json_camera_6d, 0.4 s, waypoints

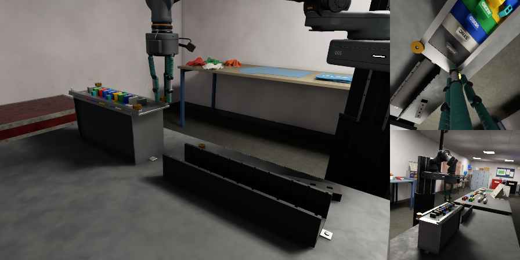R -102 -108 825, -1 93 37, -73 -26 64, 30. Base. Camera 408, 2 -93 -36
{"arm": {"position": [-0.102, -0.108, 0.825], "rotation": [-0.687, 0.257, -0.679, -0.726, -0.262, 0.636], "gripper": 0.030}, "base": [0.000, 0.000, 0.000]}

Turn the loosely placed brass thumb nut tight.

{"arm": {"position": [-0.102, -0.109, 0.825], "rotation": [0.134, 0.364, -0.922, -0.991, 0.036, -0.130], "gripper": 0.030}, "base": [0.000, 0.000, 0.000]}
